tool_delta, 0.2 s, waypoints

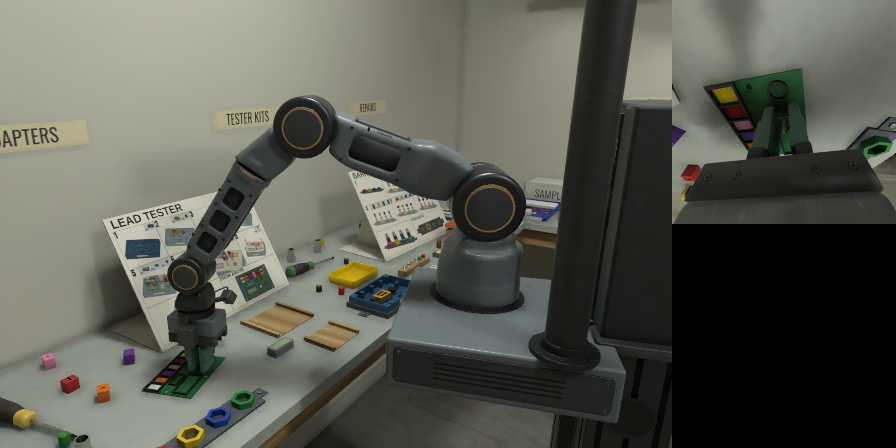R -263 519 848, 0 100 0, 97 0 -23, 15. Base. Camera 540, 0 28 96, 100 1 0

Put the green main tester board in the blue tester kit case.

R511508464500500500485 B500500500
